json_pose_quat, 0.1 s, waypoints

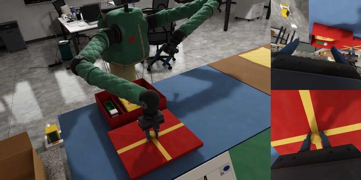R 952 -559 62, 0 0 -100, -22 -98 0, 33. L 575 -140 188, -16 -72 -67, 97 -22 0, 110. Camera 1487 -993 761, -70 48 -53, 62 78 -10
{"right": {"position": [0.952, -0.559, 0.062], "rotation": [0.000, -0.994, 0.111, 0.000], "gripper": 0.033}, "left": {"position": [0.575, -0.140, 0.188], "rotation": [0.255, 0.715, 0.569, -0.316], "gripper": 0.110}}

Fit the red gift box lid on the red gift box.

{"right": {"position": [0.952, -0.559, 0.090], "rotation": [0.002, -0.994, 0.107, 0.000], "gripper": 0.000}, "left": {"rotation": [0.251, 0.716, 0.570, -0.314]}}
